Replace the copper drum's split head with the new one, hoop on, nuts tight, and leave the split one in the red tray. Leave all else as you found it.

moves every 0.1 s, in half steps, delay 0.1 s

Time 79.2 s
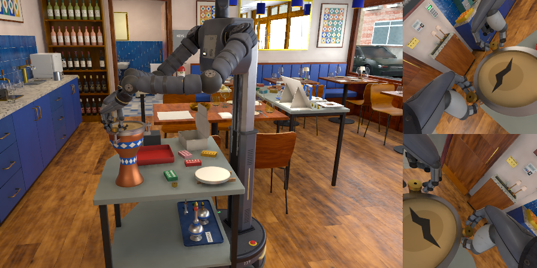C517 R394591606500600499407499463030t515524624i524570625m506570625r491540563l479539557e436555695 L408592563501600500591499459030t515476624i524431625m506431625r491461564l479461559e508540552

R500502500503568500500t500504500 L497498503501568501500t502481495i499509498m500509497r500499499l500500499
R500502500501524499500t501508498i499495499m500495498r500501500l500501500 L500498503501524501500t500497500i500503500m500503500r500500501l501500500
R501502501501470499500t501518495i499492498m499492497r500500497l501501498 L501498501500470500500t501486496i499507498m500506498r500500499l501500499
R501500504503434500500t502523493i498490497m499489496e472496558 L501500504499434499500t503472489i498514495m499511495r500500497l501500497
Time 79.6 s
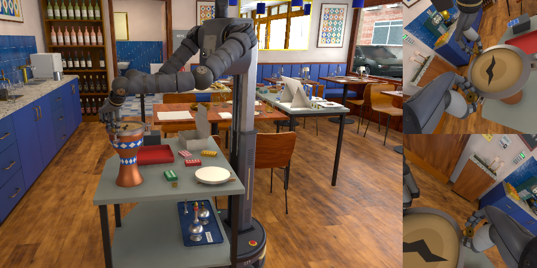C517 R394591605500600499400500493022t516528624i523564625m506566625r490540566l479539559e441556684 L407591563500600500575500433022t515472624i524434625m506435625r490460565l479461559e500537556

R500500503500420500500i499491497r500500497l501500497 L501500504500420500500t504468487i497516494m499513494r500500497e551536491
R497500503500414500500t501519493m500490496r500500497 L500498503500414503500t504472489i497515495m500512495r500500497
R497500503500412500500t500516495i499493498m500492497l500500498 L499498501499412501500t504475491i498514496m500511496r500500497l500500498
R497500503500412500500t499513496i499495499m501494498r500500497l500500498 L499498501500414500500t504478492i498512496m500510496l500500498
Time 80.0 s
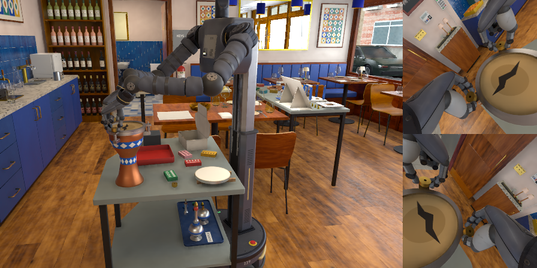C517 R394591606500600501426500432019t516530624i524563625m505565625r490540561l479540556e433553699 L408591563500600500600500494019t514469623i524436625m506436624r490460561l479461556e511544554

R497500503499412499500t499511497i499496499l500500498 L498498504500412500500t503483494i498510497m500508497r500500497l500499498
R496500501499412499500t498510497m500495498r500501497l500501498 L498500504499410501500t503486496i498508498m500506498r500499497l501499498
R496500501499410499500t498509498i499497499m500496499l500501498 L499498501499410501500t502489497i499507498m500505498l500499498
R496500501499410499500t498508498r500501498l500501498e473456476 L499498501500410500500t502490498i499506499m500504499l500499498
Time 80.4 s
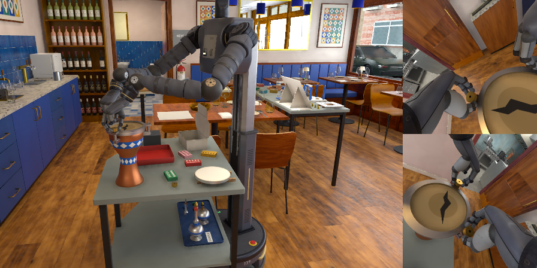C517 R394591606500600501482501402020t516529624i524563625m506565625r490541558l478541553e427546702 L408591563500600500583500556020t515470624i524435625m506436624r490459558l479460553e508550561

R494500500500410500500i500498499m500497499 L497500503500410500500t502492498i499505499
R496500498500416500500t499504499i500499500m500498499 L497500503499416499500t501496499i499503499m500502499
R499500499499424499500t501500500i500499500m500500499r500500501l500500501 L499500501499424499500t500500499i500500499m500500499l500501501
R499500499499464499500t500498500i500501500m500501500 L499500501499464499500t500501500i500498500m500498500
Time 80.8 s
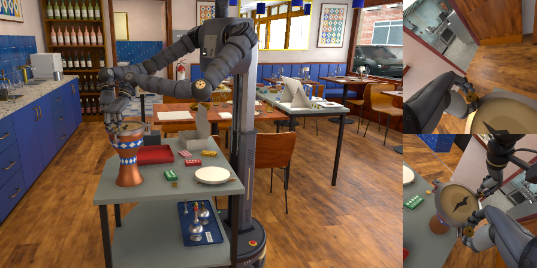C517 R394591606500600500542500409022t516528624i524564625m506566625r490541557l478541552e424538691 L408591564499600501536500593022t514472624i524435625m506435624r490459557l478459552e497551573

R499500499499518499500t500497500i500503500m500503500 L499500501499520499500t501502500i500497500m500497500
R501500501500560500500t499497500i500504500m500504501 L503498500499562499500t501503500i500496500m500497500
R503498503500580500500m500503500 L504498499500580500500
R503498500500588500500m500501500e512534554 L503500500500588500500t500502500m500499500r500500501l501500501e554492437
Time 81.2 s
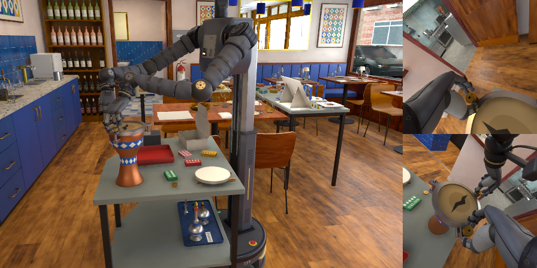C517 R394591606500600500510500401029t516525624i524568625m506569625r490541558l478541553e425542699 L407591564500600500564500577028t515475624i524431625m506431624r490459557l478460553e503552567

R503500497500590500500i500501500r500500502l500500502 L501500499500590500500r500500503l501501504
R502500496499590499500t499500500i500501500l500500503 L500500497500590500500m500499501r500501503
R500500497500590500500r500501504l501498505 L500500497500590500500
R500500500500592500500i500501500r500500504l501498503 L500500497501590501500r499499504l500500502
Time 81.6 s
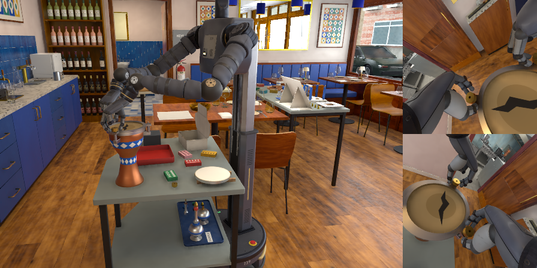C517 R394591606500600500447500415030t516524624i524569625m506569625r490541561l478540556e429549703 L408592564501600499598499521030t515476624i524430625m506430625r490460561l479461556e511547556

R500500500500592500500r500500503l501499503 L500498497501590501500m501500500r499499504e497460470
R500500500500590500500r500500502 L500498497500588500500t500501501r500500504l500500502
R500500500501588501500r500500502 L497498497500588500500r500500502l500500502
R500502500503582500500t500505500i500495500m500496500r500499502l500500501 L497500500503584500500t500496500i500504500m500505500r500501502
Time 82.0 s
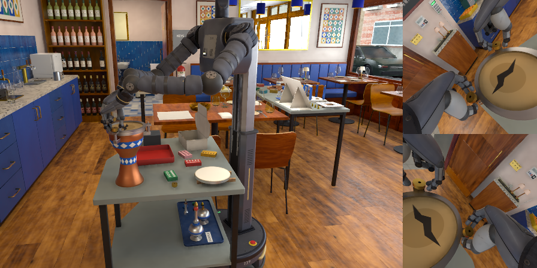C517 R394591606500600499406499466030t515524624i524570625m506569625r490541564l479539559e436554693 L408592563501600499590499457031t515476624i524430625m507430625r490459565l479461559e507540553

R500502500501574499500 L497498500501574501500t500494500
Rm500496500 Li500504500
R501500501503486500500t500509498i499497499m500496499r500500499l500500499 L500498503500486500500t501496499i499501500m500501499
R500500503503444500500t502519493i499493497m500491496r500500497l501500497 L501498501500444500500t501485496i499505499m500505498r500499498l501500498
